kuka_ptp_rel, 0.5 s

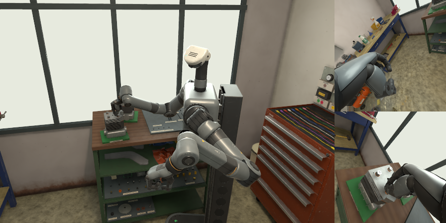R joints 25 33 -20 111 4 -107 61, 584 -292 192, -2 -7 -100, 77 -63 3, 0, tips 25 47 121, 24 58 126, 6 43 73, -13 40 65. L joints -48 36 77 139 98 -92 -20, 220 513 282, 0 0 -100, -98 19 0, 10, tips 18 -28 107, 26 -65 109, 6 -44 75, -13 -40 67. Torso joints 727. Camera 151 1247 957, 5 -90 -43, -100 -6 2

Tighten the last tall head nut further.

R: PTP_REL {A1 1.09, A2 -0.15, A3 0.13, A4 -0.31, A5 0.27, A6 -0.76, A7 -0.29}
R: SET_thumb({thumb_x 4.2, thumb_y 29.8, thumb_z -14.8})
R: SET_index({index_x -2.8, index_y -32.1, index_z -18.1})
R: SET_middle({middle_x 0.0, middle_y -0.3, middle_z -3.7})
R: SET_ring({ring_x 0.5, ring_y 0.0, ring_z -3.2})
L: PTP_REL {A1 -0.03, A2 -0.03, A3 0.14, A4 0.03, A5 0.11, A6 -0.09, A7 0.01}
L: GRIP(10.3)
